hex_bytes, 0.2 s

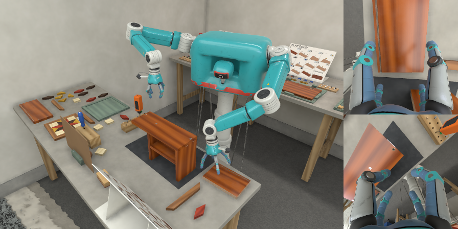R -100 625 1238, 0 100 1, 73 -1 68, 60, tips 0 -36 123, 37 0 123, 0 37 123, -37 0 123. L 215 898 957, 17 97 -17, 3 -18 -98, 126, tips 0 73 124, 73 0 123, 0 -72 123, -73 0 123. Base. Camera 967, -1 52 85, 100 2 0

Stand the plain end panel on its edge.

8008008008008008008578008008008008008008008008008008008007F67FE8A58157E37FC000800800800800800800800800800800800800800800800
